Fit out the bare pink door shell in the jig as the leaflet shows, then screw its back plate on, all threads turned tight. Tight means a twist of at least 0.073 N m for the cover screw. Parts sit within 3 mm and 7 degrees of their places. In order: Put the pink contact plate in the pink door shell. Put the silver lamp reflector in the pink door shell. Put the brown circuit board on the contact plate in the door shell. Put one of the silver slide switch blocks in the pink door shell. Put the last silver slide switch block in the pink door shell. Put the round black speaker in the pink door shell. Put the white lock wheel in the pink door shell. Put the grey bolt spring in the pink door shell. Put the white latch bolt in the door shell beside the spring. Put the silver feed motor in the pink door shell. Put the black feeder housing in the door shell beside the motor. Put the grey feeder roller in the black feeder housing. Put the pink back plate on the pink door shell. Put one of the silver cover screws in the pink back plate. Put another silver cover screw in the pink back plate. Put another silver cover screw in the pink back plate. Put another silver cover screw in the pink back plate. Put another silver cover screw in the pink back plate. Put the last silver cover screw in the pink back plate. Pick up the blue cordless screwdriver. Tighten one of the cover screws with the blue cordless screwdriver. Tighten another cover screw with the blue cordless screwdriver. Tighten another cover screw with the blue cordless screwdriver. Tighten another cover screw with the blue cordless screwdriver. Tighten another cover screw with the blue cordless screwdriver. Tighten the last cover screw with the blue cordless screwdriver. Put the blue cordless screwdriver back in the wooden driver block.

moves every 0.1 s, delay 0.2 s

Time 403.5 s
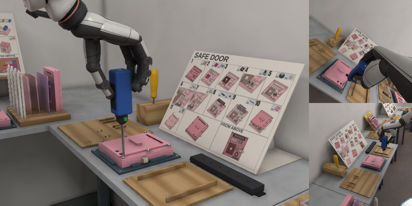C514 R478538440518597515574477563037t525538676i530596677m506595677r482591673l460594655e352440415

R500498500
Rt499529491
hold
hold
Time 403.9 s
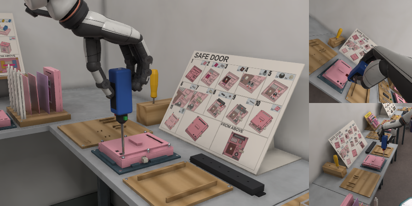C514 R478537440518597515574477563037t524538676i530596677m506595677r482591673l460594655e352440415

R499497500
R499495501
R500492505
R502491512500502500500
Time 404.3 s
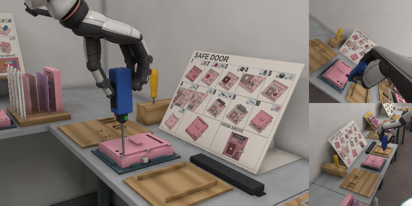C514 R478536440518597515574477563037t523538676i530596677m506596678r482591673l460594655e352440415

R505491523500505500500
R508493533500506501500
R510496540500507501500
R511498543500509500500
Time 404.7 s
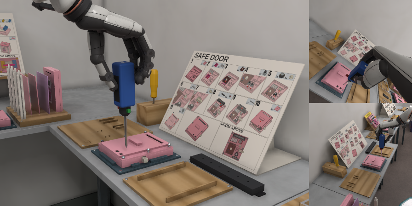C514 R481533452517598513579478557037t523538676i530596677m506596678r482591673l460594655e351440415

R509499541500508500500
R508498536500507499500
R507498531500506499500
R506497529501505499500
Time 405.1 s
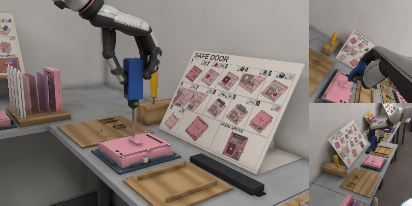C514 R486534466517598510585480548037t523538676i530596677m506596678r482591673l460594655e356440415

R506499529501505500500t500529491
R506499528501505500500
R506499527500505499500
R505499522500504499500
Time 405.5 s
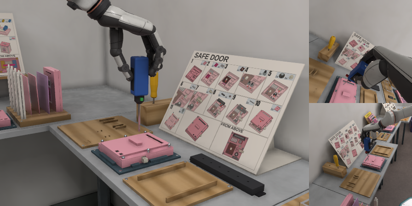C514 R489534479517598509589480541037t522538676i530596677m506596678r482591673l460594655e362440417

R503500514501503499500
R500499507
R499498502
R499498500
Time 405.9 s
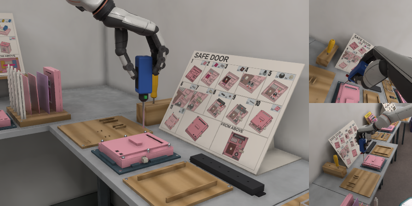C514 R491534486519598509591480537037t522538676i530596677m506596678r482591673l460594655e365441419

hold
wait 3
R498498499
hold
hold
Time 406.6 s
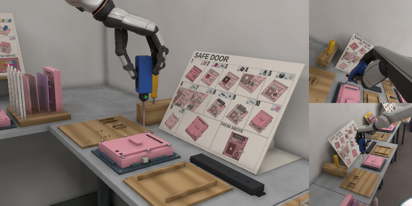C514 R491534486519598509591479537037t522538676i530596677m506596678r482591673l460594655e365441419

hold
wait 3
R500500500
R502501500
R502502501t500528492m501489497
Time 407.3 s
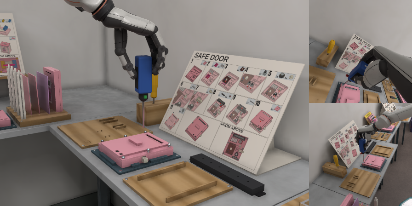C514 R491534486519598509591479537037t522538676i530596677m506596678r482591673l460594655e365441419

R501502500
R499502500
R499502500
R499502500
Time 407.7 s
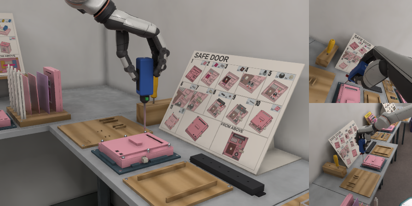C514 R491536486519598509591479537037t521537676i530595677m506596678r482591673l460594655e366441420

R499501499
R499501499
R499498500
R499498500
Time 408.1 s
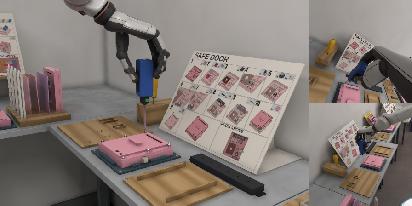C514 R492537486519598509591479537037t521537676i530595677m506596678r482591673l460594655e366441420

Rt502530491i499484496
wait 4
R499500500
R499503500
R499506500
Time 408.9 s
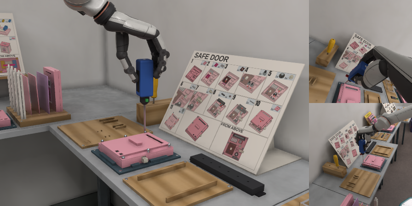C514 R492537486519598509591479537037t521538676i530596677m506596678r482591673l460594655e366441420

R499506499500501501500
R498507499t503529491m500489496
hold
hold
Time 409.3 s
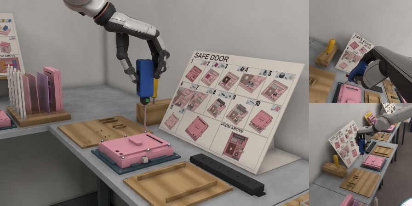C514 R492537486519598509591479536037t521538676i529596677m506596678r482591673l460594655e367441420

R499507500
R499507500499501501500
hold
R498507499
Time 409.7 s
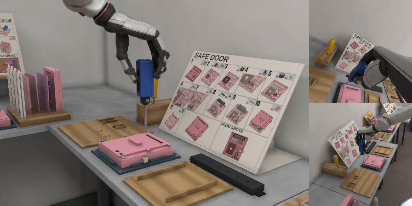C514 R492537486519598509591479536037t521538676i529596678m506596678r482591673l460594655e367441420

R499507499500501501500
R499507499
hold
hold
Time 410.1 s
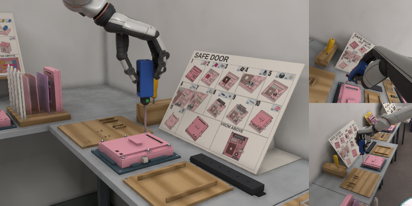C514 R492538486519598509591479535037t521538676i529596678m506596678r482591673l460594655e367441420

R498506500
R498507500
R499507499500501501500
R499507499
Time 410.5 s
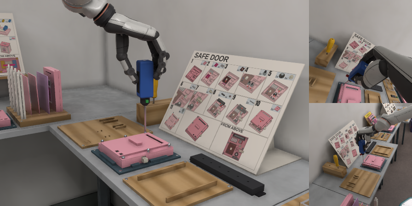C514 R492538486519598509591479535037t521538676i529596678m506596678r482591673l460594655e367441421

hold
hold
hold
R498507499
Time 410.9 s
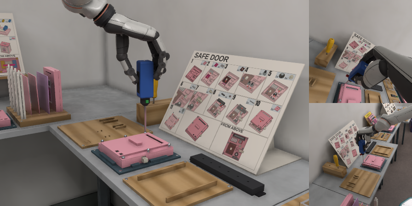C514 R492538486519598509592479534037t521538676i529596678m506596678r482591673l460594655e367441421

hold
R499507500499501501500
R499507500
Rt504529492
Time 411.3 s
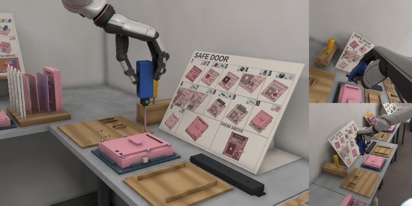C514 R492538486519598508592479534037t521538676i529596678m506596678r482591673l460594655e367441421

R498507499
hold
R499507499500501501500
hold
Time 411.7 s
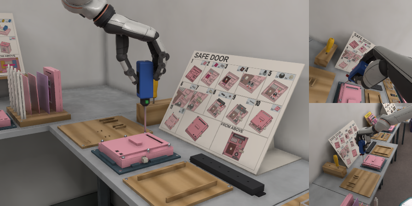C514 R492538486519598508592479533037t522538676i529596678m506596677r482591673l460594655e367441421

hold
hold
R498507500499501500500
hold
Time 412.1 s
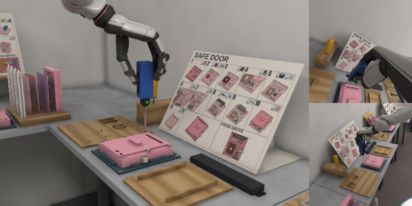C514 R492538486519598508592479533037t522538676i529596678m506596677r482591673l460594655e367441421

R499507499500501501500
hold
hold
hold
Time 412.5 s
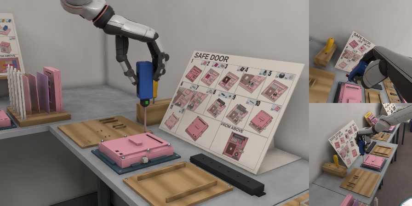C514 R492539486519598508592479532037t521538676i529596678m506596677r482591673l460594655e367441421

R500499500500500500500
hold
hold
Rt510530491
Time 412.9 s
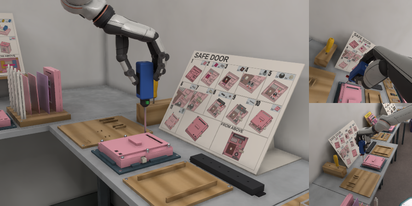C514 R492538486520598508592479533037t517537676i530594677m506598678r482591673l460594655e367441421

Rt513530491i499486496m499486496
hold
Rt516530491
R500499498500499500500
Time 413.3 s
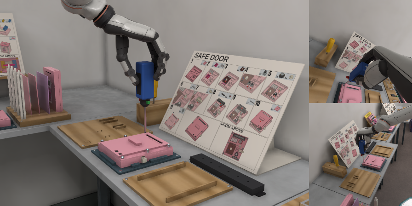C514 R492538486520598508592479534037t515537676i530594677m506598678r482591673l460594655e367441421

R499499498500495500500
R500499499501494500500
R500499499501494500500
R500499498501493500500t506530491i499483495m500491496
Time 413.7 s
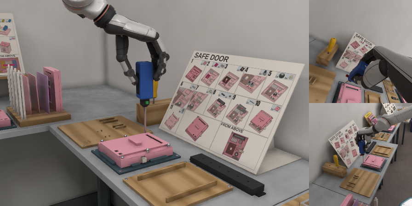C514 R491538486519598510589479541037t524537677i529595678m505595678r482591673l460594655e367441420

R500499499501494500500
R500499499500497500500
R500499500t502530491i500483495m501492497
hold
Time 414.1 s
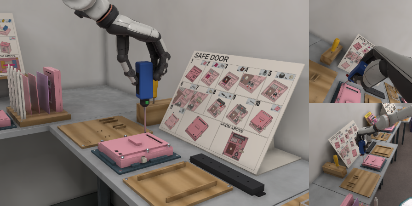C514 R492539486518598511585479548036t526537677i529596678m505594677r482591673l460594655e368441420

hold
R499497500501499500500
R499497500501498500500
R500497499500495499500t501530491
R500497499500492499500
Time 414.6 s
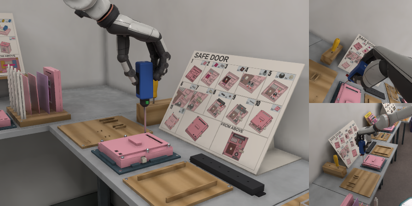C514 R491538486517598512585479549036t525537677i529596678m505594677r482591673l460594655e368441420

R500497499501491500500
R500497500501491500500t500530491
R500496500501494500500
R499496499
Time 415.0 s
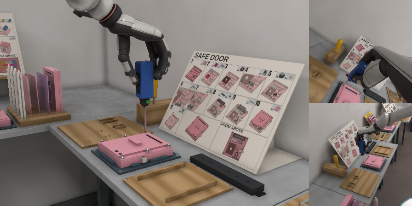C514 R492538486516598514578479560036t524537677i529596677m505595677r482591673l460594655e370441420

hold
hold
R499498500
hold
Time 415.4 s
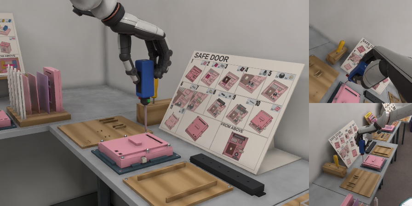C514 R492537486515598515577479561037t524537677i529596677m505595677r482591673l460594655e370441420

Rt500530491
R499497500
R499495499
R501492497500501500500
R504490493499502500500
R510490484499505500500
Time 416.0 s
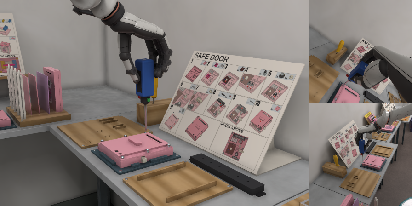C514 R492536485515598515577479561037t523537677i529596677m505595677r482591673l460594655e370441420

R517492475500508501500
R523496466500511501500
R527499461499513501500
R525499463499512501500
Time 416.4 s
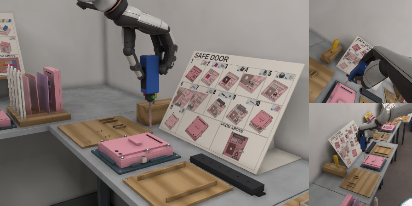C514 R499533475516598512584480551037t523537677i529596677m505595677r482591673l460594655e371442419

R520500470499509500500
R513500479499507500500
R507500488
R502499496499502499500
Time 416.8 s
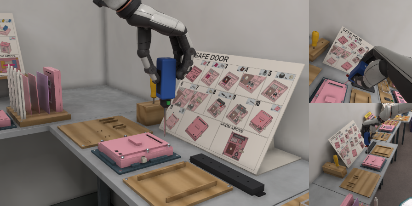C514 R508534462515598510590482539037t522537677i529596677m505595677r482591673l460594655e375442419

R500499499t500530491
hold
hold
hold
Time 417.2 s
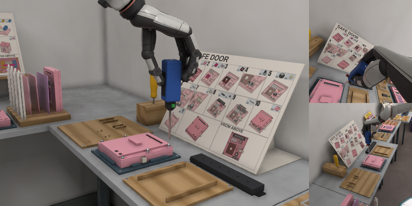C514 R510534460516598509591482537037t521538677i529595677m505596677r482591673l460594655e375442419

hold
hold
R499498501
hold
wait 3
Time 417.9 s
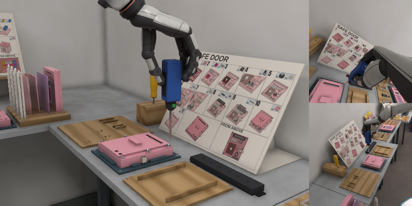C514 R510534460516598509591482537037t521538677i529595677m505596677r482591673l460594655e375442419

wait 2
R498499500
R497501500
R496503500
R496503500
R498502500
R499501500
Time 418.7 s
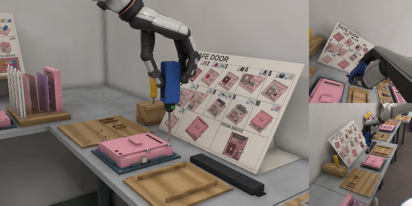C514 R508536460516598509591482537037t521538677i529595677m505596677r482591673l460594655e375442419

R499501500t503530491m501490498
R498501500
R498501500
R499498500
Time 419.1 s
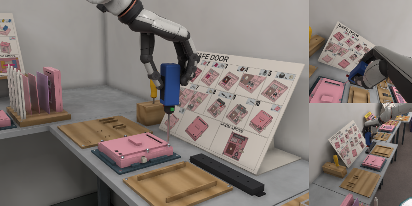C514 R509537460516598509591482537037t521538677i529595677m506596678r482591673l460594655e375442419

R499498500
hold
hold
hold
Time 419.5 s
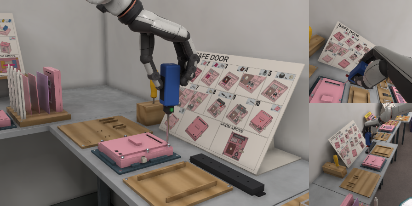C514 R509537460516598509591482537037t521538677i529595677m506596678r482591673l460594655e375442419

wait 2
R499501500
R499504500
R499505500
R498506500
R498507500500501500500
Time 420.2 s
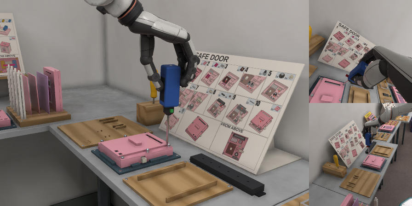C514 R509538460516598509591481537037t521538676i529596677m506596678r482591673l460594655e376442419

hold
hold
hold
R498507501500501501500
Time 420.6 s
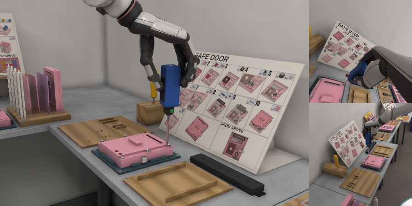C514 R509538460517598509591481536037t521538676i529596677m506596678r482591673l460594655e376442419

hold
hold
hold
hold
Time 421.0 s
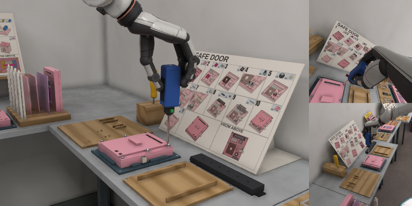C514 R509538460517598509592481535037t521538676i529596677m506596678r482591673l460594655e376442419

Rt504529491m500489496
R498507501500501501500
hold
hold
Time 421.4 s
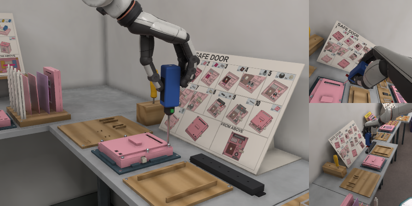C514 R509538460517598509592481534037t522538676i529596677m506596678r482591673l460594655e376442419

R498508500
hold
R498507500
R498507501499501501500
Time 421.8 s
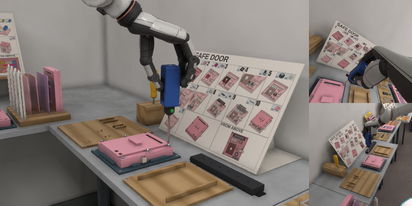C514 R509538460517598509592481534037t523538676i529596677m506596678r482591673l460594655e375442419

hold
hold
R498508500
R498508500500501501500t501529492
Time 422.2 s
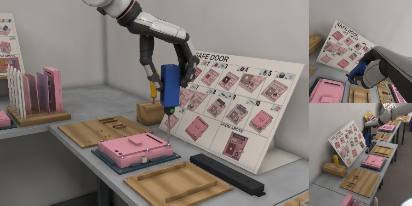C514 R509538460517598508592481533037t523538676i529596677m506596678r482591673l460594655e375442419

hold
R498507500
hold
hold
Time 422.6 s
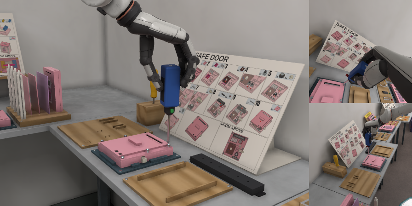C514 R509538460517598509593481532037t522538676i529596677m506596678r482591673l460594655e375442419

R498508500500501501500
hold
hold
hold
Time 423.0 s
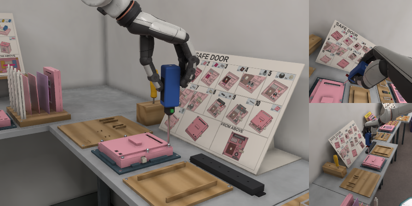C514 R509538460517598509593481532037t522538676i529596677m506596678r482591673l460594655e375442419

hold
R498508501499501501500
hold
hold
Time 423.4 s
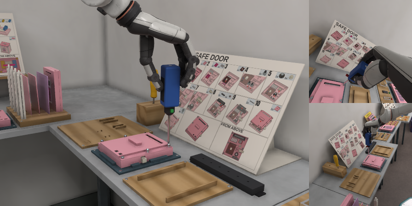C514 R509538460518598508593481531037t522538676i529596677m506596678r482591673l460594655e375442419

R498507500
hold
R498508500500501501500
hold
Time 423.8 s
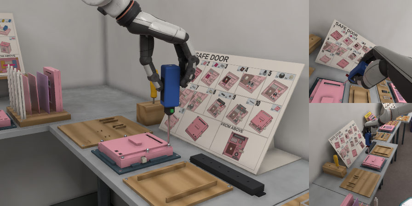C514 R509538460518598508593481531037t522538676i529596677m506596678r482591673l460594655e375442419

hold
hold
hold
R498508500500501501500
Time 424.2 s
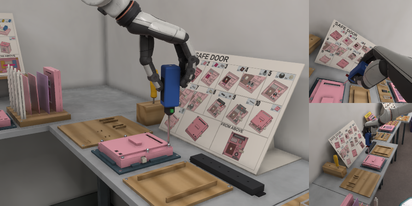C514 R509538460518598508593481530037t522538676i529596677m506596678r482591673l460594655e375442419

hold
hold
hold
hold
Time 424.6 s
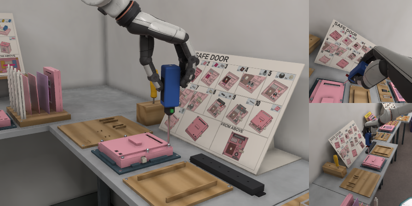C514 R509538460518598508594481529037t522538676i529596677m506596678r482591673l460594655e375442419

R498508501499501501500
hold
hold
hold
